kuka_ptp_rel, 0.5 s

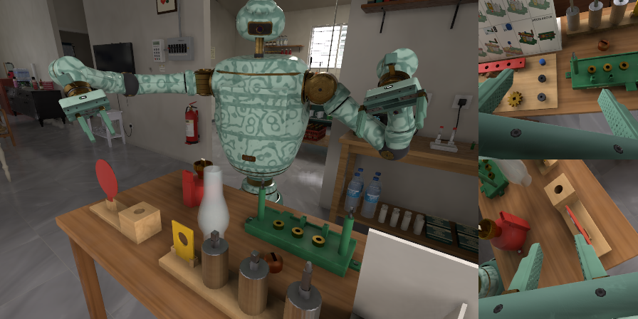R joints 94 56 -74 79 -90 93 -63, 581 -275 1022, 12 63 -77, 85 -46 -24, 42. L joints 7 51 54 142 120 -129 -145, 384 426 1084, 76 -5 -64, -36 -86 -36, 110. Torso joints 269. Base. Camera 1016 337 1196, -86 -38 -35, -41 91 2

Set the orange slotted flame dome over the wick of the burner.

R: PTP_REL {A1 -3.19, A2 -2.24, A3 1.30, A4 -9.87, A5 3.95, A6 0.58, A7 -27.72}
L: PTP_REL {A1 -0.02, A2 0.03, A3 0.04, A4 0.05, A5 0.04, A6 0.00, A7 0.05}
